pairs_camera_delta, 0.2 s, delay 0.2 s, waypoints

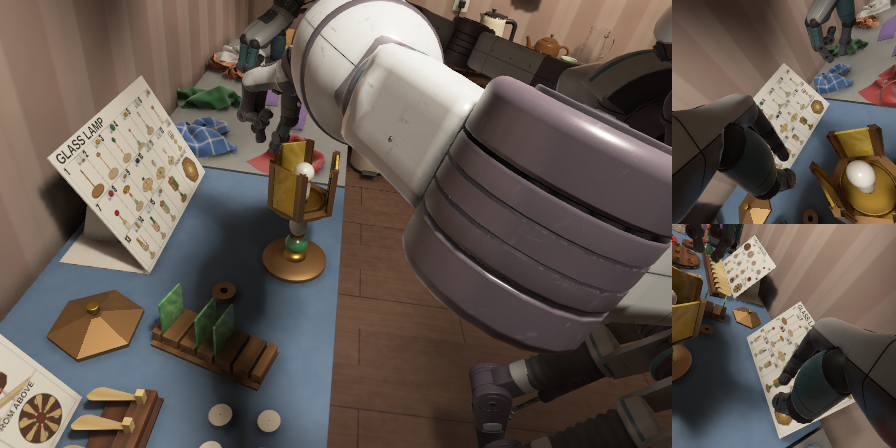R -181 -332 1054, -21 81 55, -68 29 -68, 3, tips 21 41 153, 24 75 155, 9 54 93. L -122 -153 796, -18 74 64, 78 51 -37, 4, tips 22 -40 153, 24 -76 155, 9 -54 93. Base. Camera 1481, 14 -78 -61

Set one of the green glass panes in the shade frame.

R: position x=+0 y=+0 z=+0 rotation rx=-0.2 ry=+0.9 rz=+0.2 grip=+1 thumb thumb_x=+0 thumb_y=+0 thumb_z=+0 index index_x=+0 index_y=+0 index_z=+0 middle middle_x=+0 middle_y=+0 middle_z=+0 | L: position x=-51 y=+113 z=-66 rotation rx=+2.2 ry=-11.4 rz=-8.2 grip=+1 thumb thumb_x=+0 thumb_y=+0 thumb_z=+0 index index_x=+0 index_y=+0 index_z=-1 middle middle_x=+0 middle_y=+0 middle_z=+0 | base forward=+0 left=-1 turn_left=+0.0
